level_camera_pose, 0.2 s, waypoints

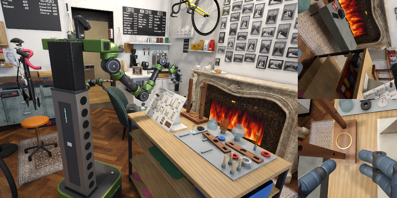R 278 315 1512, 47 83 -29, -79 25 -56, 33, tips 0 -25 145, 12 24 146, -12 25 146. L -445 474 1932, 89 40 22, 45 -84 -31, 126, tips 0 75 145, 12 -74 147, -12 -74 147. Base. Camera 657, 1 31 95, 100 -2 0
R569579628547583471421525444033t500500500i500500500m500500500 L389618733589540522545416469126t500500500i500500500m500500500 B500500500

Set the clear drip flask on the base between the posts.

R570579628547583471421525444033i500499500m500499500 B466456499
